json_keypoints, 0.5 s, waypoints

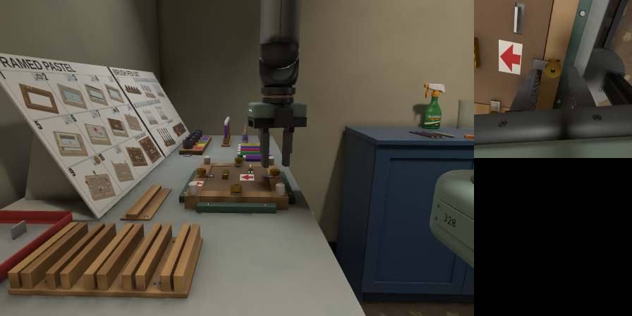R 325 -302 62, 0 0 -100, -96 -27 0, 35. Base. Camera 392 326 219, 2 -97 -23, -100 -2 0
{"arm": {"points": [325.1, -301.2, 182.0, 351.8, -294.1, 62.0, 298.5, -309.1, 62.0]}, "base": [0.0, 0.0, 0.000]}

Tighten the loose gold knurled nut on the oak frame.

{"arm": {"points": [318.1, -295.0, 268.7, 345.1, -238.6, 148.9, 291.0, -350.5, 148.5]}}
